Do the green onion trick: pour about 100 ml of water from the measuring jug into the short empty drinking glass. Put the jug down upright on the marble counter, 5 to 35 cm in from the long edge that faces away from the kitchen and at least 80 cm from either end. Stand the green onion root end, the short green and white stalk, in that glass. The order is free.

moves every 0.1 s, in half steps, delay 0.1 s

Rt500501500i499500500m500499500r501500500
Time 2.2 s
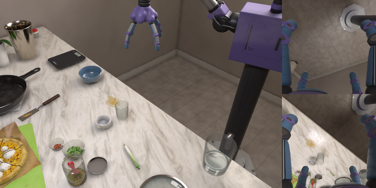C539 R504646547500600500562500421195t500390679i609500679m500609679r391500679 L724645470500600500412500548195t500610679i610500679m500390679r390500679

R491502496494500499500t500512500i488500500m500488500r512500500
R480502490486500501500
R462506483476500501500t500510499i489500499m500489499r511500499
R446508474467498500500t500506499i490500499m500490499r510500499
R432510467457498500500t500505500i496500500m500496500r504500500
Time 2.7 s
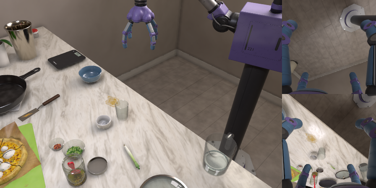C539 R498646543500599487562490422172t500403679i596500679m500596679r404500679 L724645470500600500412500548195t500610679i610500679m500390679r390500679

R423514462447498500500t500506500i496500500m500496500r504500500
R419516461443500501500t500498501i493500501m500493501r507500501
R417516459442502503500t500507502i479500501m500479501r521500501
R418516459442504503500t500502501i495500501m500495501r505500501
R423518462440506504500t500513500i488500500m500488500r512500500
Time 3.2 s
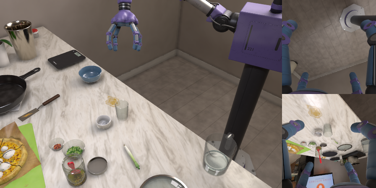C539 R478649531501582443562455436149t500410680i580500680m500580680r420500680 L724645470500600500412500548195t500610679i610500679m500390679r390500679

R429520463440508504500t500499499i511500499m500511499r489500499
R437518461442508503500t500497499i510500499m500510499r490500499
R444516462446512505500
R450516465448514504500
R457514466449514502500
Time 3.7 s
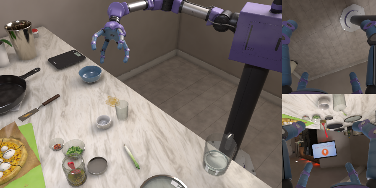C539 R461653520494544411560430461158t500411679i589500679m500589679r411500679 L724645470500600500412500548195t500610679i610500679m500390679r390500679

R458514465451516500500
R458514465451520500500
R458516463453526497500
R457518458452532495500
R460516451454534493500
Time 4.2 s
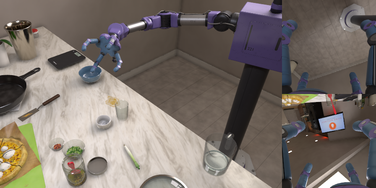C539 R450655511478503403553417485159t500410679i589500679m500589679r411500679 L724645470500600500412500548195t500610679i610500679m500390679r390500679

R465516448455536491500
R470512441458538486500
R475510434462538481500
R486506442472530483500
R494502460486520489500
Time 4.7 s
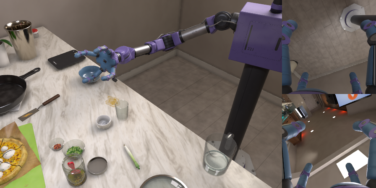C539 R441658497447476419540408502159t500410679i589500679m500589679r411500679 L724645470500600500412500548195t500610679i610500679m500390679r390500679

R498494478491512494500
hold
hold
hold
hold
hold
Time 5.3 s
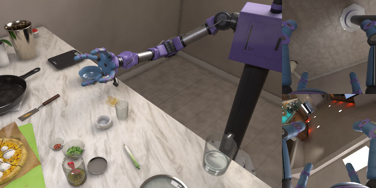C539 R440658493440473424536407504159t500410679i589500679m500589679r411500679 L724645470500600500412500548195t500610679i610500679m500390679r390500679

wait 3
R500498488495506497500
R497494472491514494500
R497488454485522487500
R499482441482528481500
R507486423486532472500
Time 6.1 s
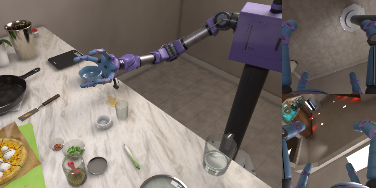C539 R439656488433472432532405507159t500410679i589500679m500589679r411500679 L724645470500600500412500548195t500610679i610500679m500390679r390500679

R515492409491532463500
R527504401500522457500
R539510398509512455500
R548514401516504458500
R557512405521498463500
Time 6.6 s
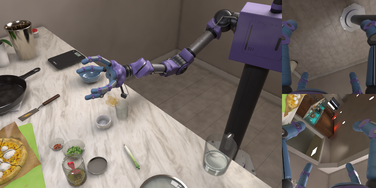C539 R444657466414496449502400506159t500410679i589500679m500589679r411500679 L724645470500600500413500548195t500610679i610500679m500390679r390500679

R562510412524492465500
R567506417526488466500
R574506422527484470500
R579504427527480472500
R583502437529478474500
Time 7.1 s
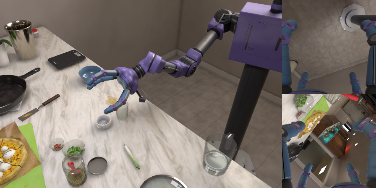C539 R462661443422532446473405483159t500410679i589500679m500589679r411500679 L724645470500600500412500548195t500610679i610500679m500390679r390500679

R586500442529478474500
R589500446528476476500
R592498451526474478500
R596498459527474480500
R599498462527474480500
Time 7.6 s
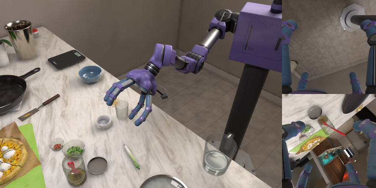C539 R486662428443561444462421452159t500410679i589500679m500589679r411500679 L724645470500600500412500548195t500610679i610500679m500390679r390500679

R599498466525476483500
R598498470526476485500
R601498474524476485500
R603498475522476486500
R602498478522476487500
